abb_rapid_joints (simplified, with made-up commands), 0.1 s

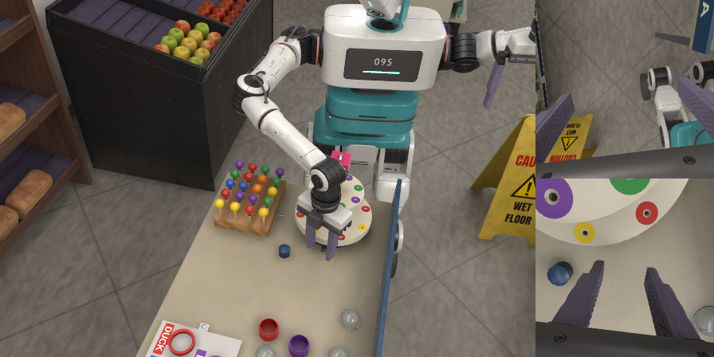R joints 94 23 -104 69 -81 80 -98, 565 -144 34, -1 1 -100, 59 80 0, 50. L joints 146 58 -105 103 -52 115 -130, 341 300 353, 0 0 -100, 0 -100 0, 128. Torso joints 314. Base. Camera 1371 -206 1027, -73 -7 -68, -9 100 0
T_ROB_R: MoveAbsJ [94.4,22.6,-104.2,69.0,-81.2,79.8,-98.5], v10, fine, tool0;
T_ROB_R: g_MoveTo 50.2;
T_ROB_L: MoveAbsJ [146.2,57.6,-104.8,102.6,-52.5,115.2,-130.3], v10, fine, tool0;
T_ROB_L: g_MoveTo 128.0;
Set_torso [314.2];
Set_base [0.0,0.0,0.0];

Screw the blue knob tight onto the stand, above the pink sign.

T_ROB_R: MoveAbsJ [93.7,21.5,-104.5,67.9,-82.0,79.1,-99.8], v80, fine, tool0;
Set_base [-0.1,0.0,0.0];
